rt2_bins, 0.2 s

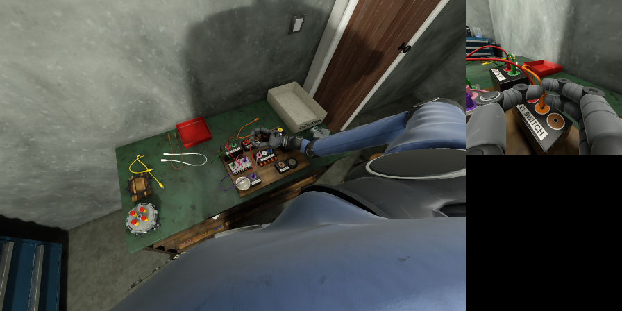R 667 -384 916, 64 76 -13, 76 -65 1, 0, tips 0 -14 160, 15 4 160, -15 11 161. Base. Head -24 58. Camera 117 -37 1744, 48 -21 -85, -40 -92 0

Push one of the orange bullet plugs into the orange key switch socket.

0 127 128 125 129 126 128 255 128 128 128 128 128 128 128 128 128 128 128 128 128 128
